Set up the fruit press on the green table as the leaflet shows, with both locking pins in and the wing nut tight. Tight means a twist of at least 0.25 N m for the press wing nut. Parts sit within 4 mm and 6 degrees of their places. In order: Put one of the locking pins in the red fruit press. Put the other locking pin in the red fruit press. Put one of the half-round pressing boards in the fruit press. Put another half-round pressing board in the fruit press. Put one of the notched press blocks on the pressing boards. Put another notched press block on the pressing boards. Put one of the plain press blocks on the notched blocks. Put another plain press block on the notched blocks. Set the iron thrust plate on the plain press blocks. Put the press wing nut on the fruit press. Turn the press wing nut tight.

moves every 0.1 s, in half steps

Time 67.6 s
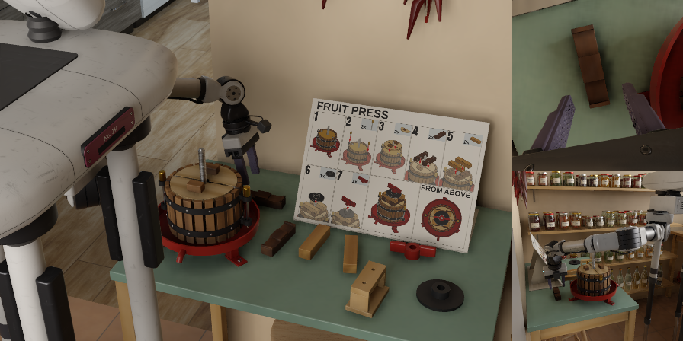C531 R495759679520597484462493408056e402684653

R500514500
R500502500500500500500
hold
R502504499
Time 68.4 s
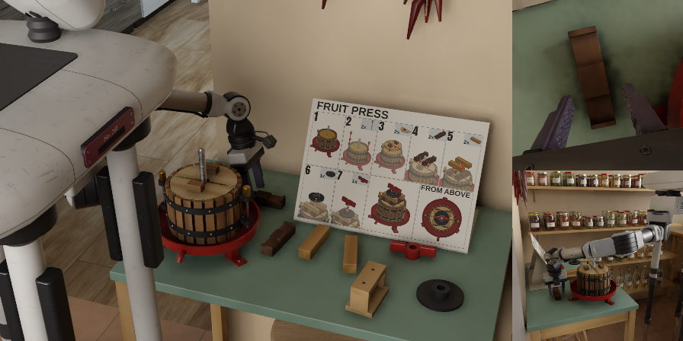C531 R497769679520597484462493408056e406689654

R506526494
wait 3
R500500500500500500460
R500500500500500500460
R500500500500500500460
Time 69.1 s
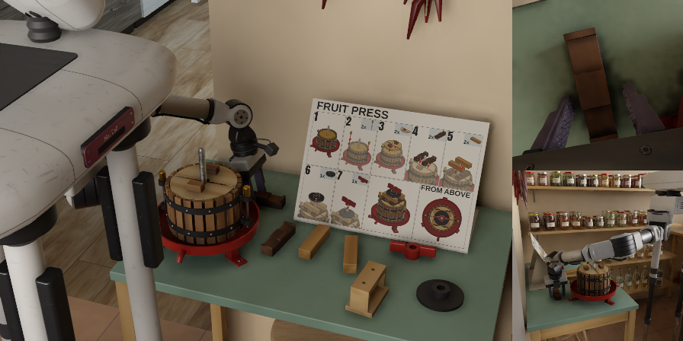C531 R499774678520597484463493408056e407691654

hold
hold
R500500500500500500460
R500500500500500500469
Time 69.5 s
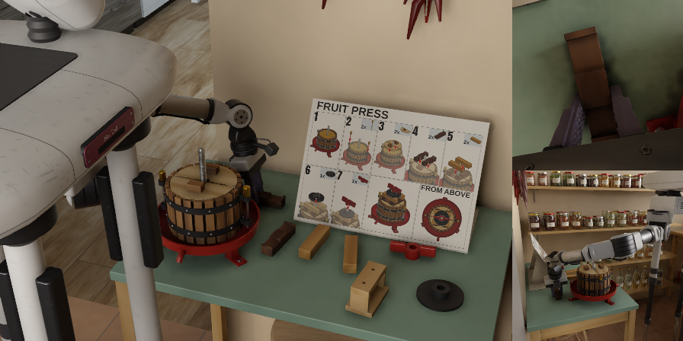C531 R499774678520597485463493408030e407691654

hold
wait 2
R498466501
R498430504500504500500
R490398511500520500500
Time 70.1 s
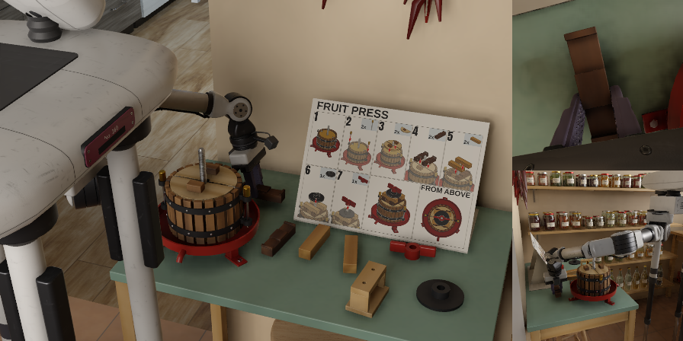C531 R499770678520597485462493408029e406687654

R481382511499538498500
R478374502501554497500
R477374481503564498500
R482384455503568498500e490458492
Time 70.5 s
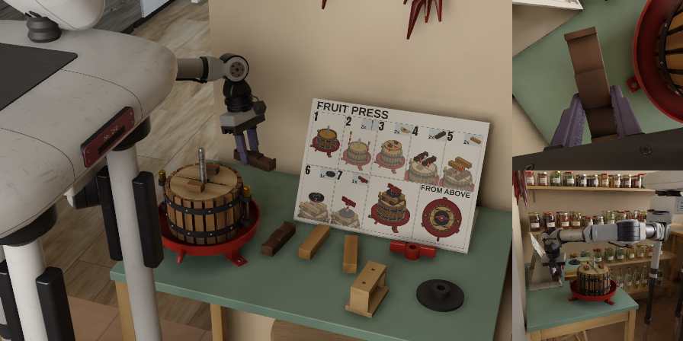C531 R494742677515597480431495427029e403675652

R485398432501570497500e488466491
R486418410499572498500
R485432397501572497500
R479450391501572497500
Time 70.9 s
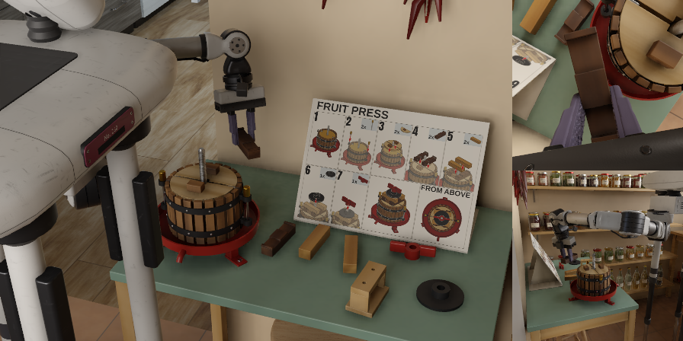C531 R491725663506597476406497465029e400668650

R473468395498572497500
R465490409498568497500
R458508430498560497500
R463524454499550498500
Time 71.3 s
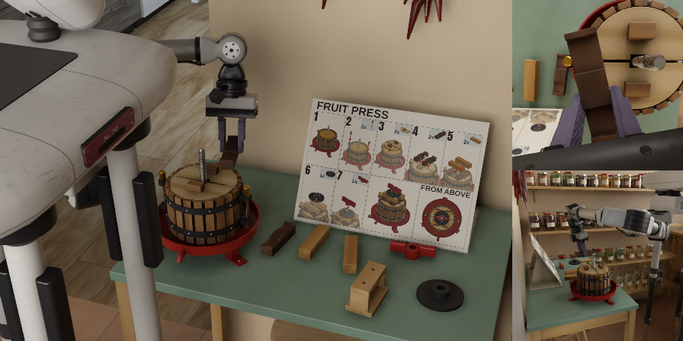C531 R484720641495597476402500519029e396667648

R474534476499538498500
R488526491497520499500
hold
R500500500500500500500
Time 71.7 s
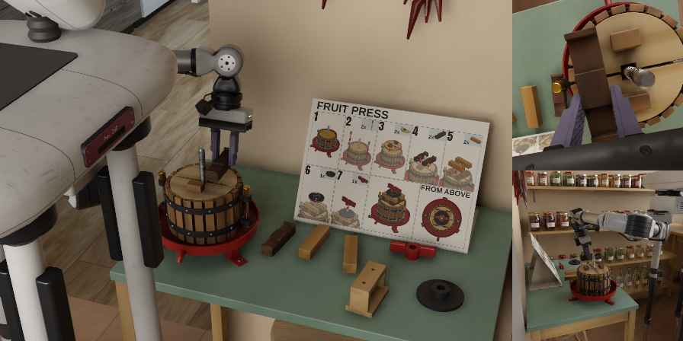C531 R480725638492597476407501536029e394671649

hold
R500500500
R494506501
R486510504501500502500
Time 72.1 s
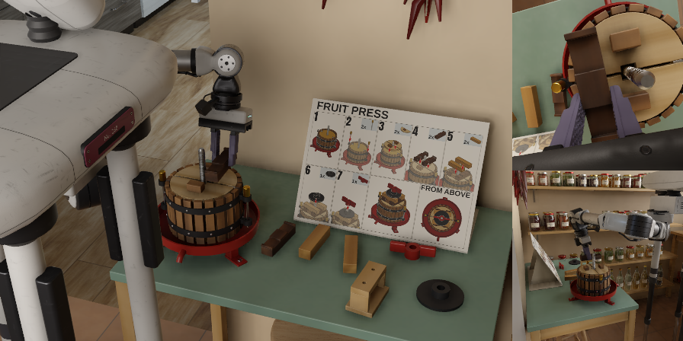C531 R480725638492597477407501536029e394671649

R486514504
R490518503
R496520500
R497520499
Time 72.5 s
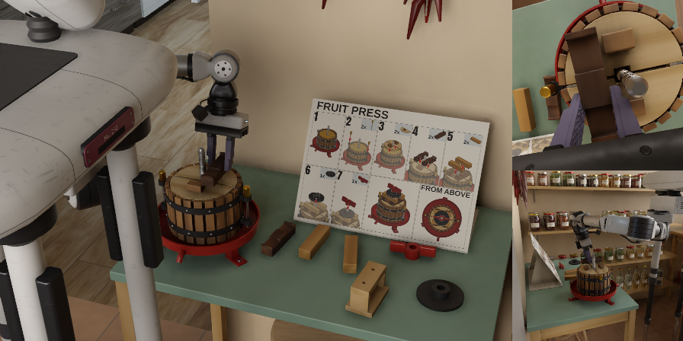C531 R477729639491597477407500536029e392672648

R500520500
R500522500e499518503
R500520500
R500516500
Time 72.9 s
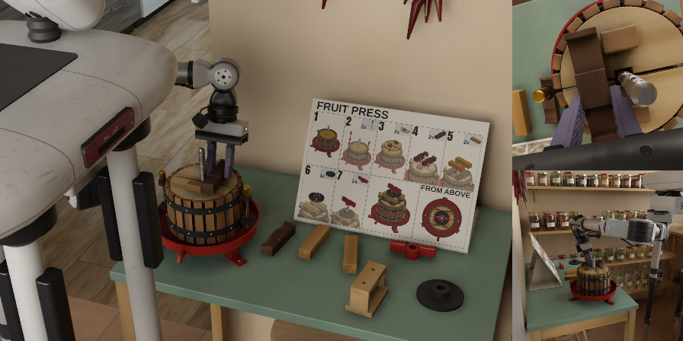C531 R477733639491597477407500536029e392675649

R500508500
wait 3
R500502500500500500510
R500502500500500500507
hold
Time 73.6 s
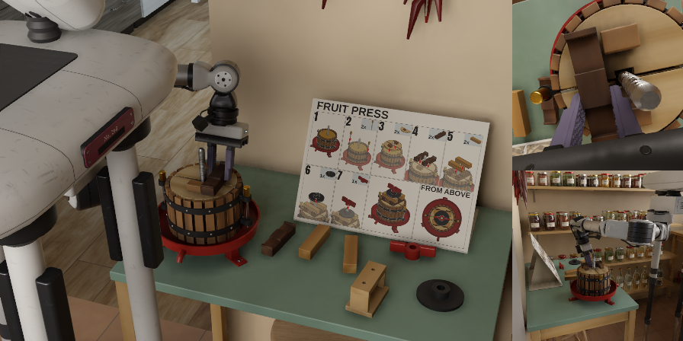C531 R477734639491597478407500536029e392676649

hold
hold
R500500500
hold
hold
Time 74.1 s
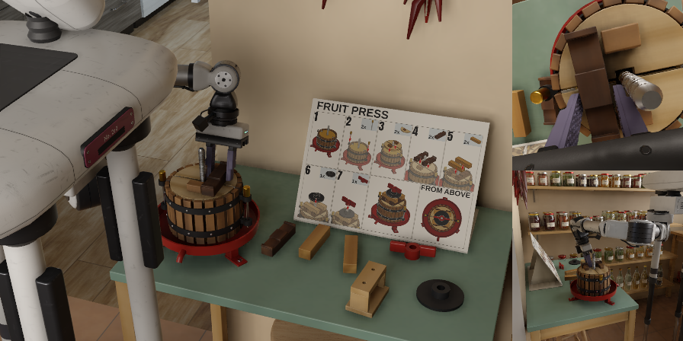C531 R477734639491597477407500536036e392676649

hold
R500474504
R502448508500502500500
R510440508502510499500
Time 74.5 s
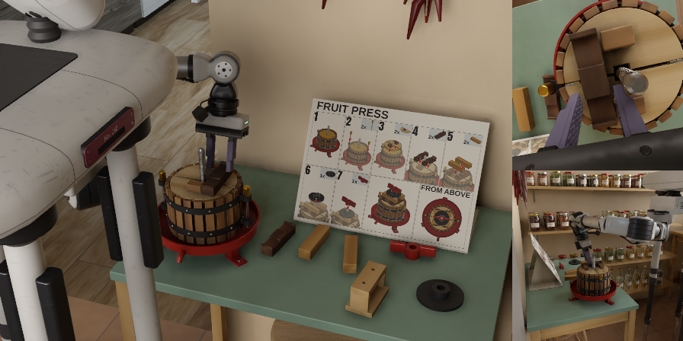C531 R478727640491597478407500537036e392673648

R516450507502522496520
R530466508503542493500
R542482508505560492500
R551494507506568490500
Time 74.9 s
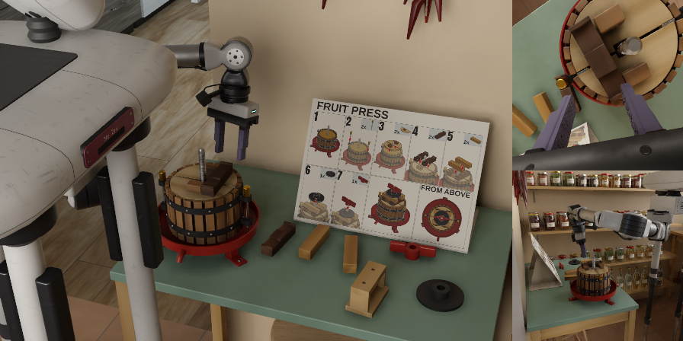C531 R485721641489598484425502566056e399671650

R551500507506568490500
R549502508503568489500e546502510
R548506506502570487500e541492506
R547510505500570488500e536502506
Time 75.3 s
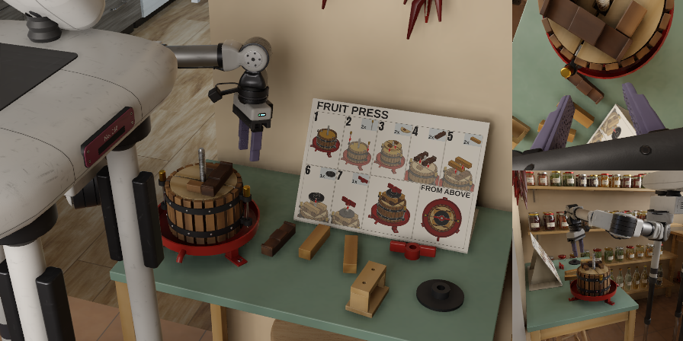C531 R494721642490599490461505592056e409671653

R545512501497570488500
R542514501496568489500
R538516498496568489500
R536520497496570489500
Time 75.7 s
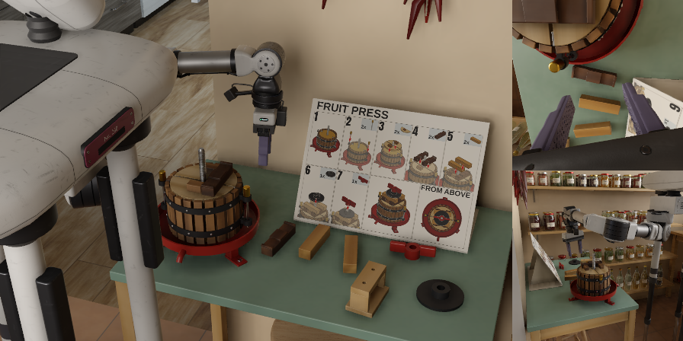C531 R504725642494599491518509598056e417676654

R533522497494570490500
R528524497492570491500
R526528494491570493500
R524532493490570494500
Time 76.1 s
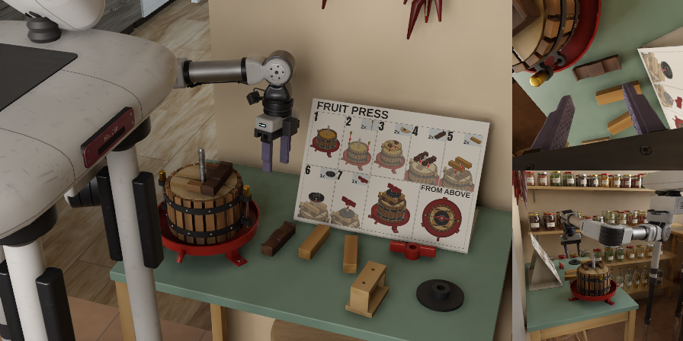C531 R510729642495599489559512580056e422682655

R521534492488570495500
R518536491489570497500
R516540493490570499500
R514546492488572500500e534514498
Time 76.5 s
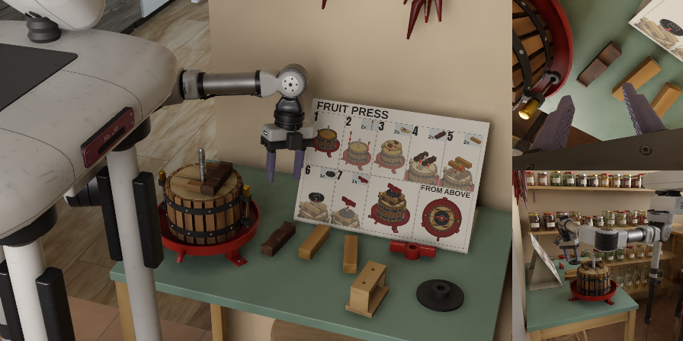C531 R514738640489598484593516532056e429689655

R511550491489572502500e537502496
R509554492490570503500e539508495
R508560493490570503500
R504564495491566505500
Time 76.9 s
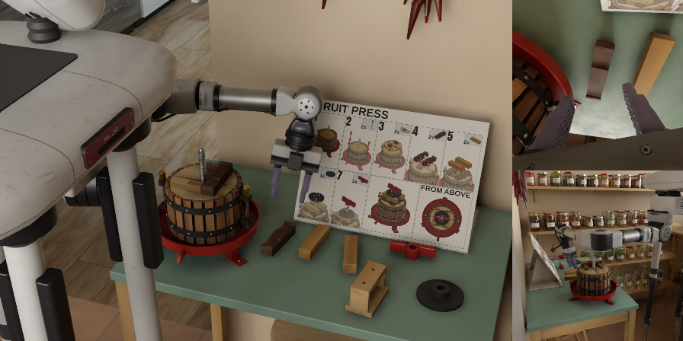C531 R516750638478596484596519481056e437691654

R502564496491560505500
R500558496493548504500
R499548498496536505500
R500528500499520503500
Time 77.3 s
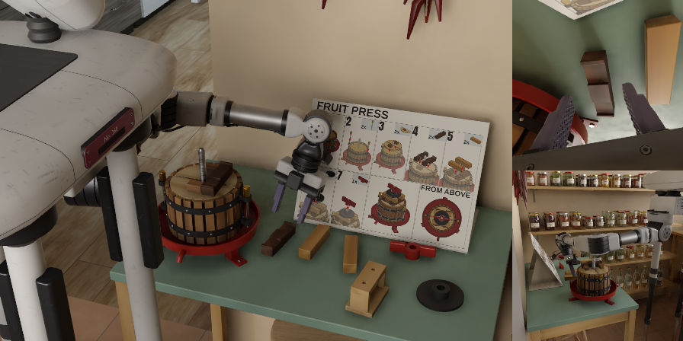C531 R516761638470595488585521452056e443697653

hold
hold
hold
hold
R491526496499500498500
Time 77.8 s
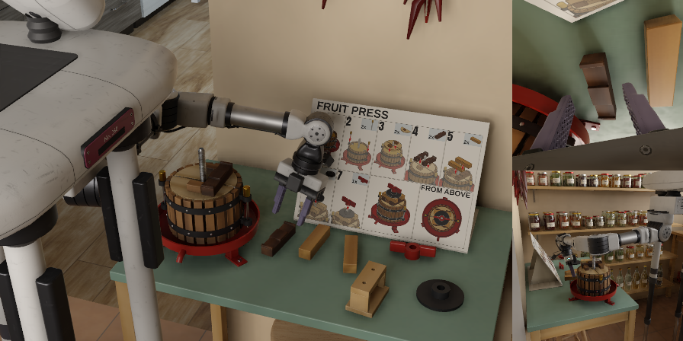C531 R516762638470595489584521450056e444697653

R480552491
R480558491
R486546492
R491526496
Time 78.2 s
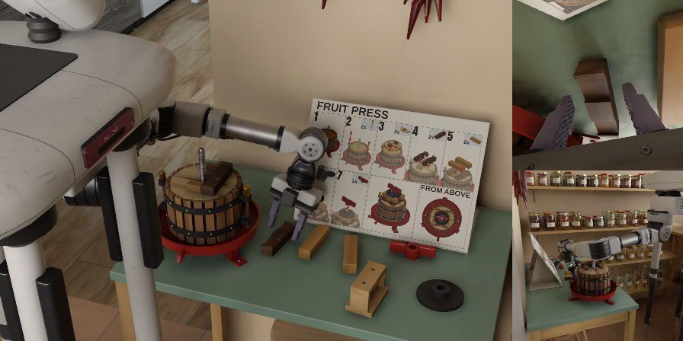C531 R513771637470595489584520450056e441702653

R497510499500502500500
hold
hold
R500502500500500500460
R500500500500500500460
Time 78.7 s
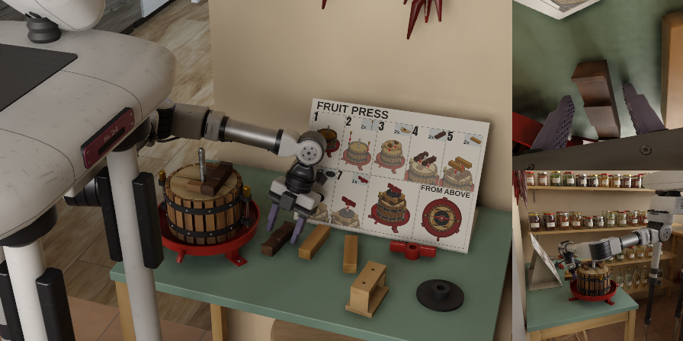C531 R512774636471595489584520449056e441702653

R500500500500498500460
hold
R500500500500500500460
R500500500500500500466
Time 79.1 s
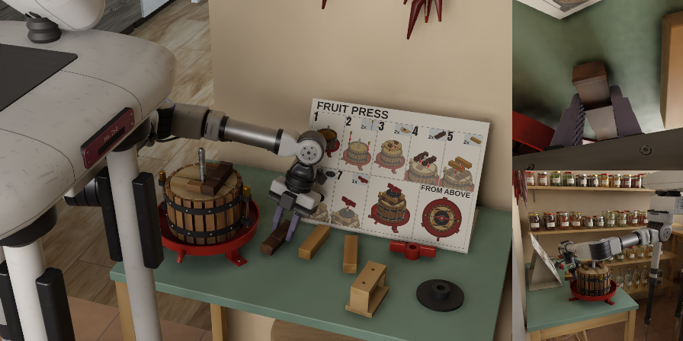C531 R512773636471595489584520449029e441702653

hold
hold
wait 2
R500470500
R502436499
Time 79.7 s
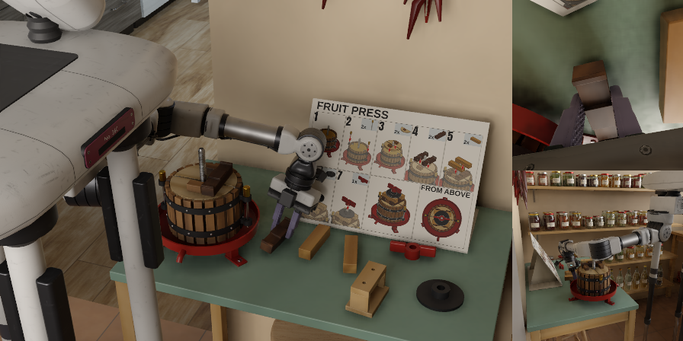C531 R512769636471595489584520450029e440701653

R509404495
R515390486499498498500e511424503
R521380476496496498500
R517378469495496496500e509400495
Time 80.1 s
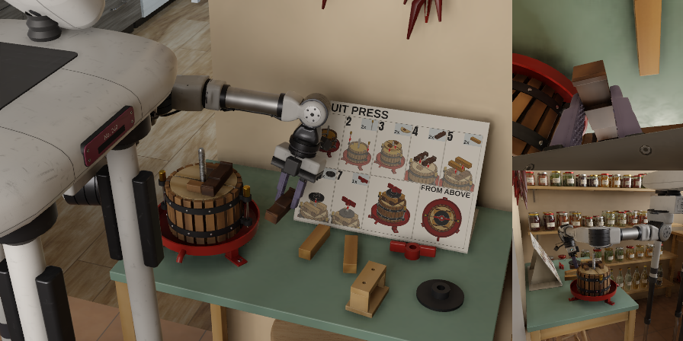C531 R516746632473595487585518451029e442687654

R493382476497494495500e482410497
R464384494497492495500e449428500
R434396511494494494500e417426498
R417408524494494494500e399420490
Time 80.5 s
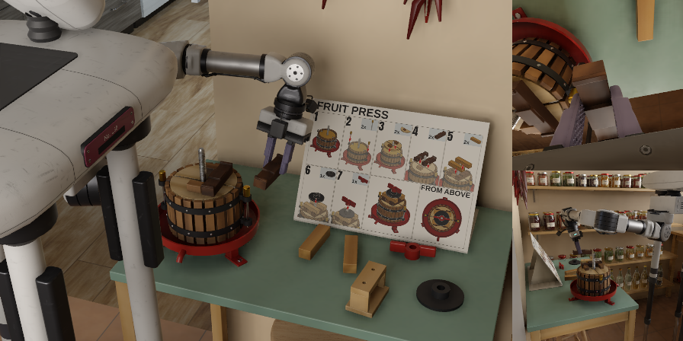C531 R506723632478596484588513454029e432670653

R407418532497494495500
R401424538497494495500
R397432542
R393440543496496498500
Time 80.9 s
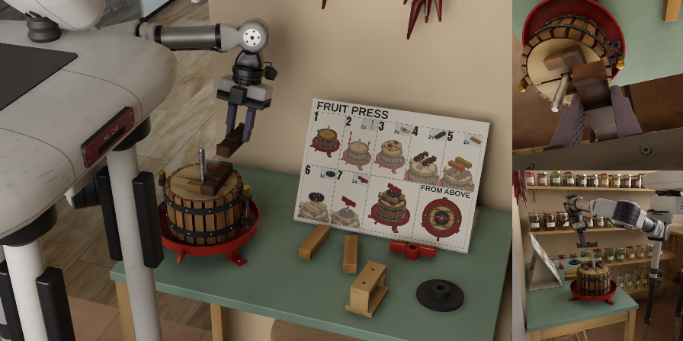C531 R486707639482597482590509457029e409661650

R390448542497494495500
R389460540497494495500
R393496536497494495500e393498454
R405536524496494493500e403500451
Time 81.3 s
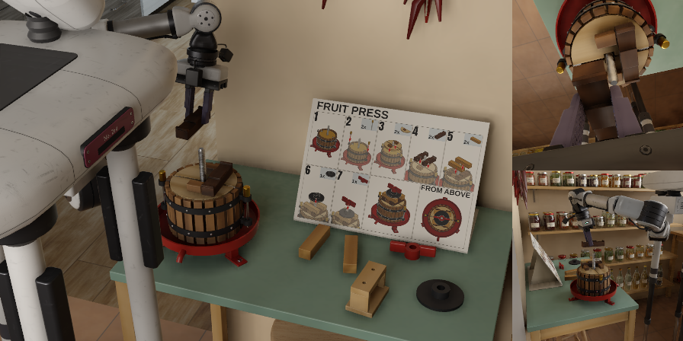C531 R463703647487597479592504461029e386660642

R441576507497494495500e430522469
R477598497498496497500e465548495
R499592494499498498500e485548506
R502568496e494532506
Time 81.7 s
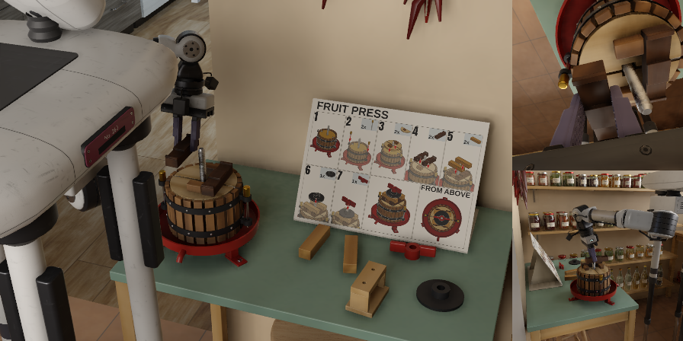C531 R458721647490597477593501463029e376668639

R501534497
R500512500
hold
hold
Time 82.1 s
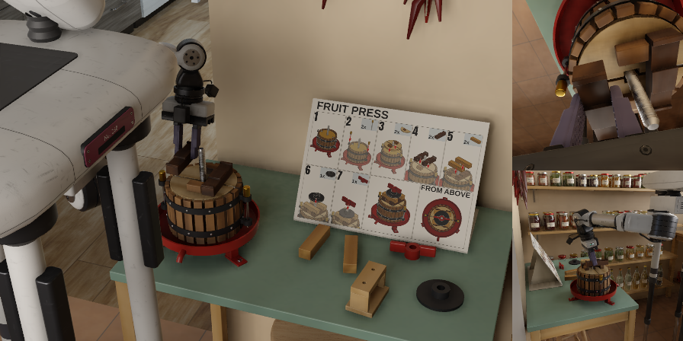C531 R458724647490597477593501463029e375670639

R508504498499498498500
R513508495
R515514494
R511518496
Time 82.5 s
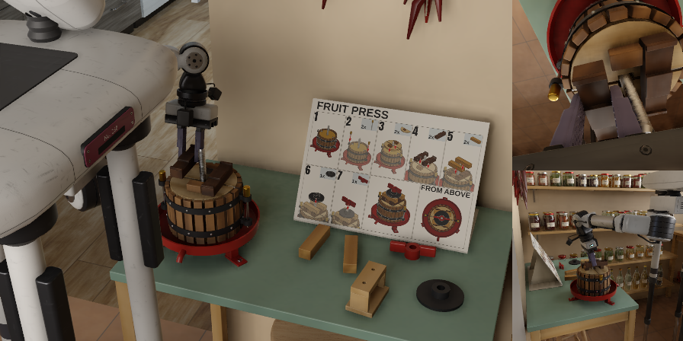C531 R461727646491597477593500464029e377671640

R506520499
R502522499
R501522497
R500522500
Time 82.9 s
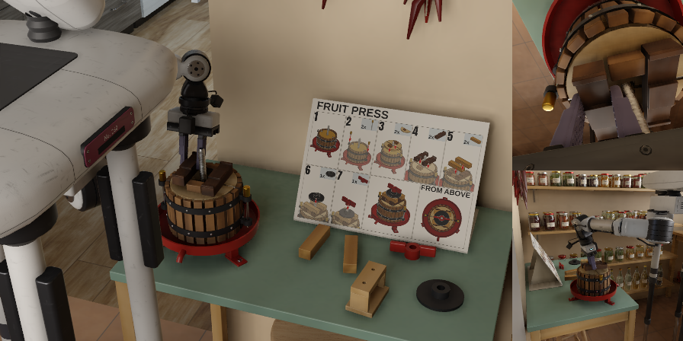C531 R461731646491597477593500464029e377673641

R500520500
R500518500
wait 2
R500502500500500500510
R500502500500500500507
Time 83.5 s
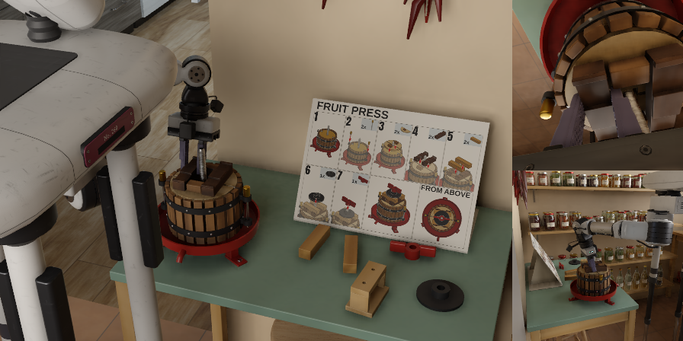C531 R461734646491597477593500464029e377675641

hold
hold
hold
hold
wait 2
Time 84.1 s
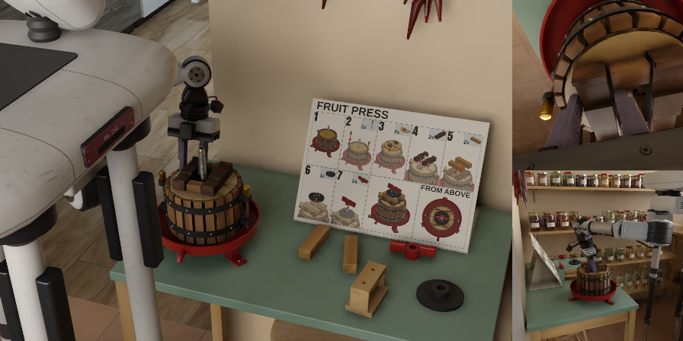C531 R461734646491597477593500464036e377675641

R502474503
R504448507
R517436506
R539442503500500500520
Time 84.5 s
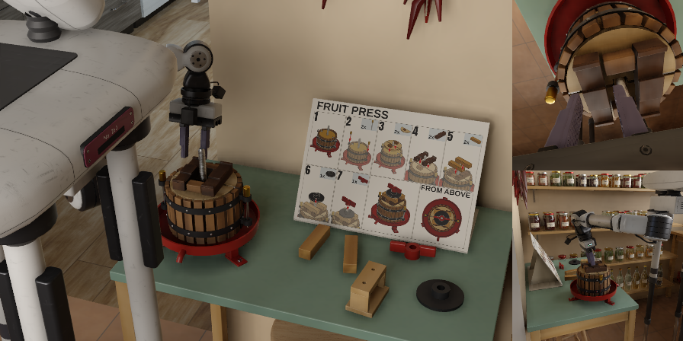C531 R464724646491597477593500464036e379671642

R577458501502502499500
R611474499505502497500e601472537
R629494498508504498500
R632510496510506497500
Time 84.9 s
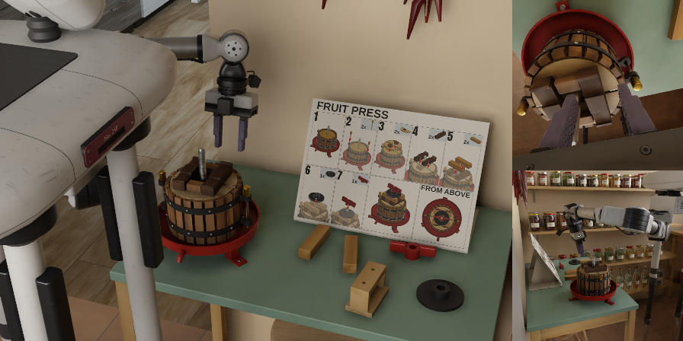C531 R487720646492598481592500462053e398665649

R629530491513506495500
R623548487515506494500
R614566481514508492500
R604582475514508492500
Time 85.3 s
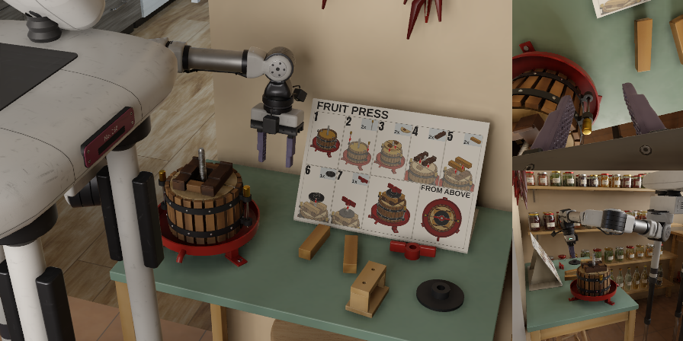C531 R512730643495599490590500457056e422668653

R594592470512508493500
R585598466512506493500
R574602468510506494500
R563598472509504495500
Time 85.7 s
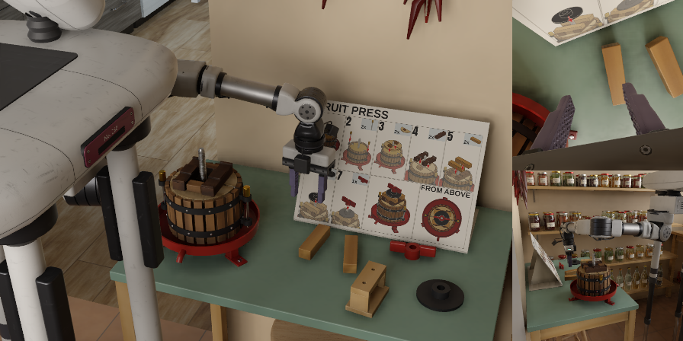C531 R529750636499600498588500453056e440677653

R543584479
R524566486503502498500
R509538495
R502514499
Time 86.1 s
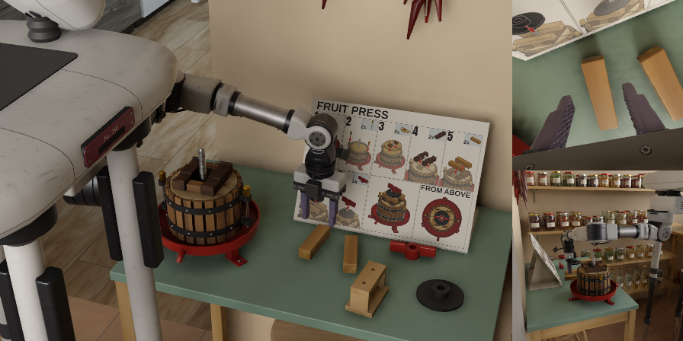C531 R534762634500600500588500452056e448684652

hold
hold
R503530501
R503558501499500498500
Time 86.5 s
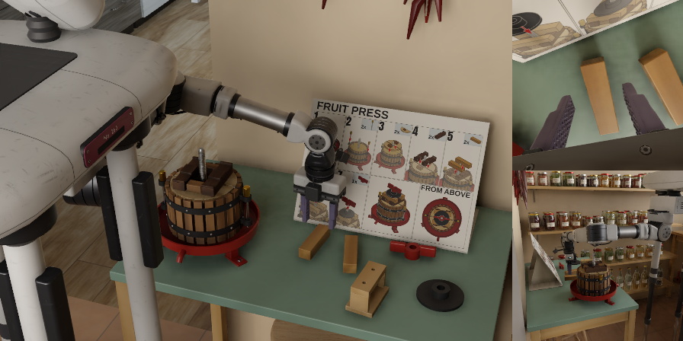C531 R534766634500600500588500452056e448685652

R502564499
R500548500
R500526500
R500508500
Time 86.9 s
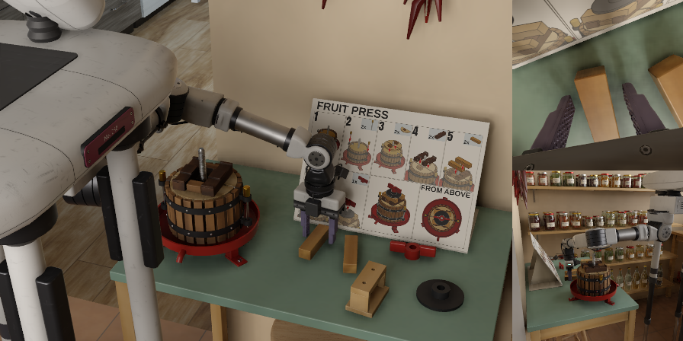C531 R535774634501600500588499452056e449691652

hold
hold
R500500500500500500460
R500500500500500500460
R500500500500500500460
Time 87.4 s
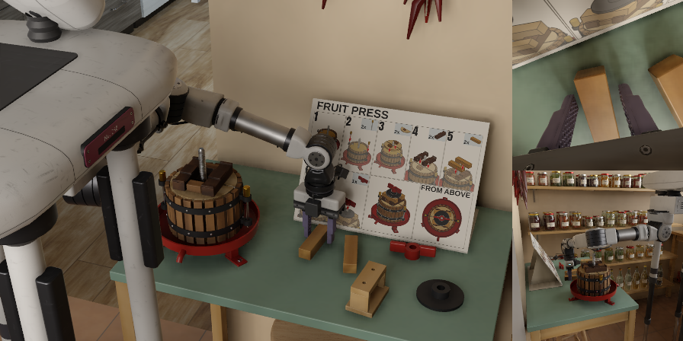C531 R535774634501600500588499452041e449691652

R500500500500500500460
R500500500500500500466
hold
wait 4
R500470500
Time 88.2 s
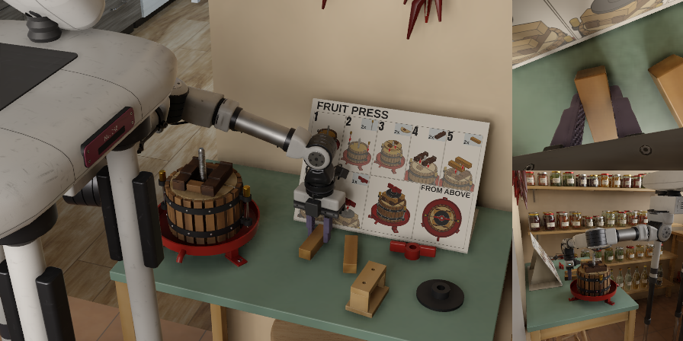C531 R535774634501600500588499452029e449691652

R497436502500494500500
R482408506500476500500
R464398510500456500500
R444398519500442500500
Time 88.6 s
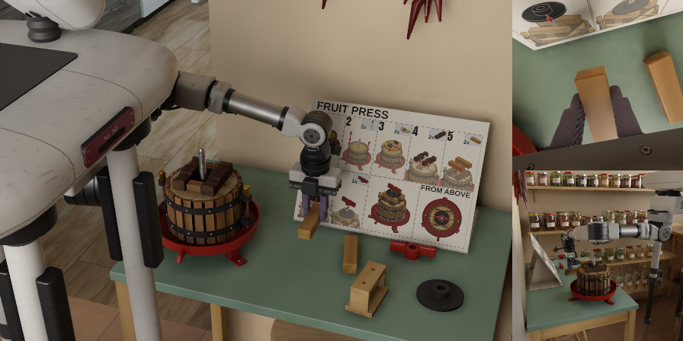C531 R531757635501600500595499468029e443681653

R430404530498436501500
R421412543498432501500
R417416549499432503500
R415422553499434503500
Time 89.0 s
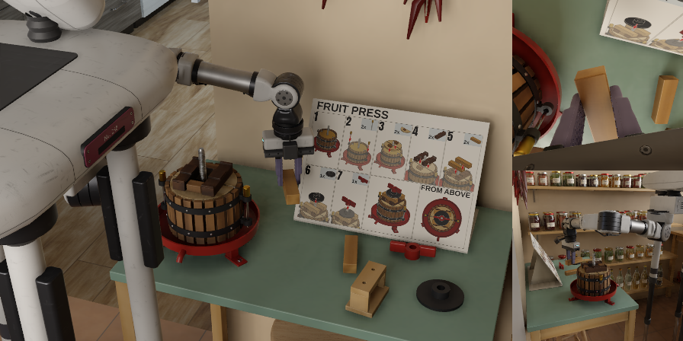C531 R515738643501600501599499515029e425669653

R411426553498434501500
R407432551500432500500
R403438544500432500500e403470474
R398446533498432501500e402488472
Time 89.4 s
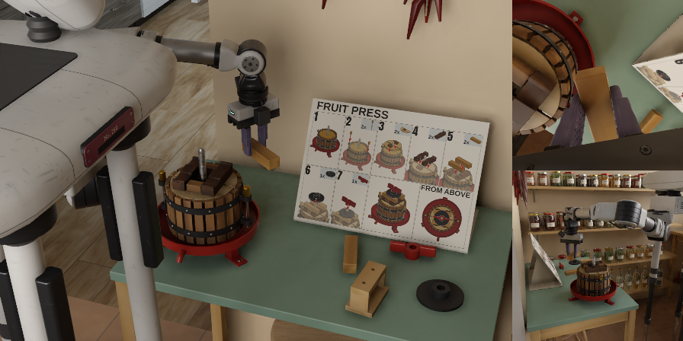C531 R495724653501600501580499560029e404660649

R393456519498432501500e400488464
R394472502499436503500e400486457
R400490485499444503500e408512462
R427512478500462500500e428528473
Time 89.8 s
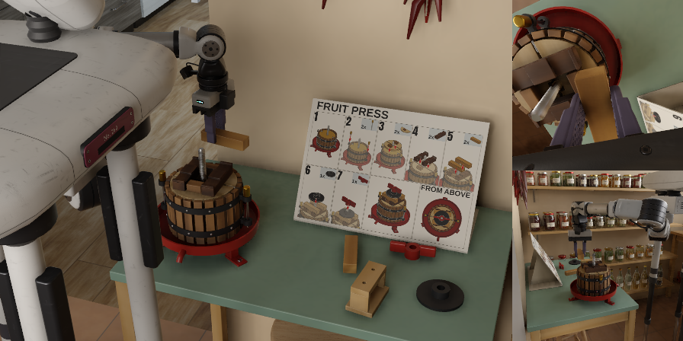C531 R473717654500600500544500590029e383659641

R454526481500480500500
R478522487
hold
R500500500500500500500
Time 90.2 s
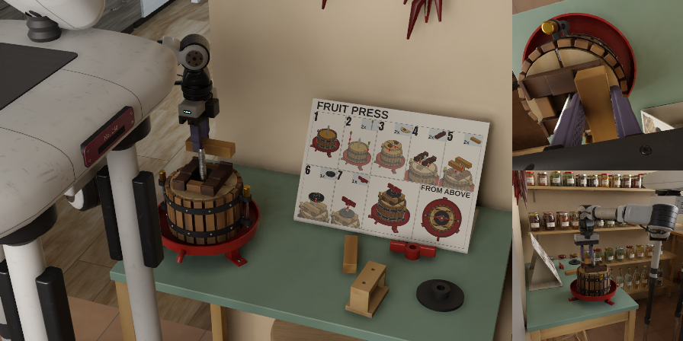C531 R467721651500600500536500593029e377662638

hold
R500500500
R500506496507500496500
R497514490513500495500
R495518487516500493500
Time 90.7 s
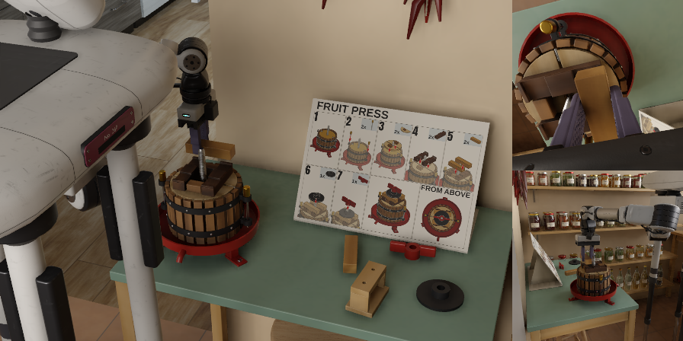C531 R467723651502600505536495593029e375662637

R496520489516500493500
R496518493
R499514498503500498500
R500512500
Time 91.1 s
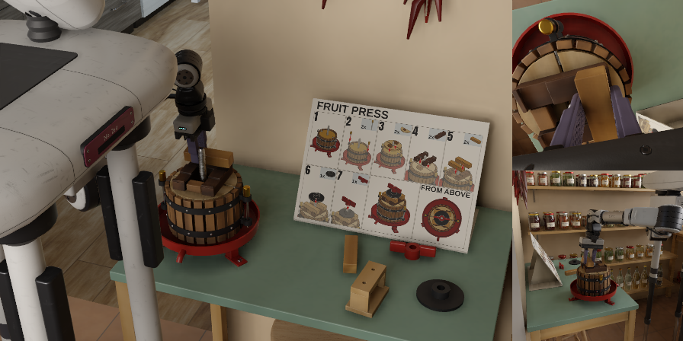C531 R466727649505599513535486592029e372663635

R500510500
R498506497
R499502494497500502500
R498502497490500503500
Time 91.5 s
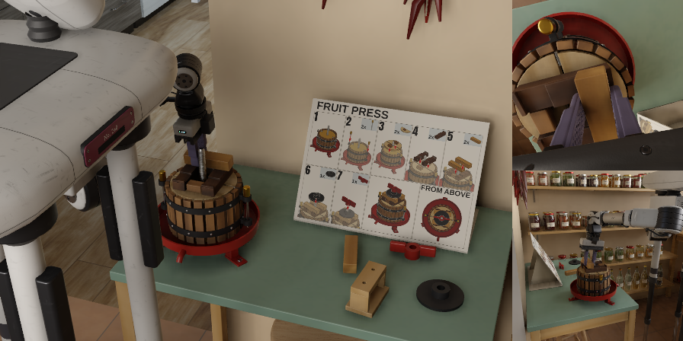C531 R466728649505599512535487593029e372664635

R501504502487500505500
R502506503484500505500
R501504502485500506500
R500502500490500503500
